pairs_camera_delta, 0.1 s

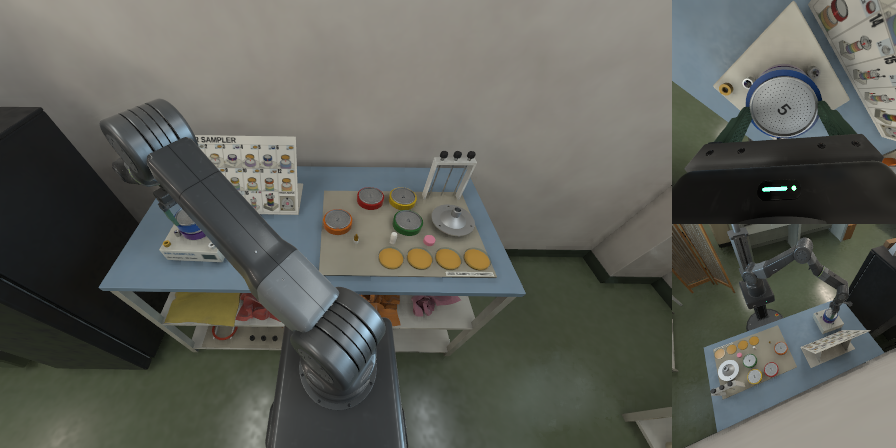R -490 -39 906, 0 65 76, 60 -61 52, 96. Base. Head 1 49. Camera 1571, 0 -65 -76

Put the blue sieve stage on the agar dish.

position x=+0 y=+3 z=+4 grip=-8 | head pan=-0.1 tilt=+0.0
